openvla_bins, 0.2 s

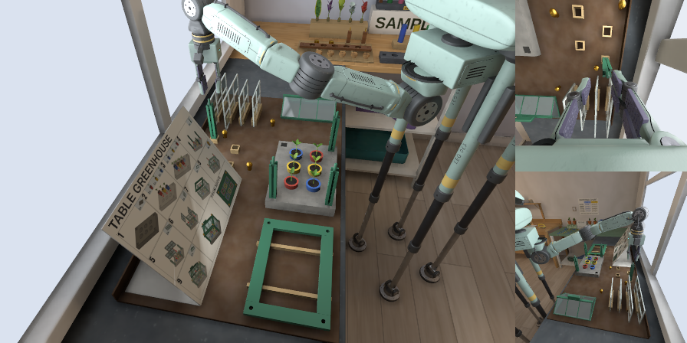R -151 -274 1040, 3 72 69, -99 -8 13, 36. Base. Camera 750, -2 -72 -69

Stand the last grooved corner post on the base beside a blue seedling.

122 134 135 129 132 132 76 128 128 128
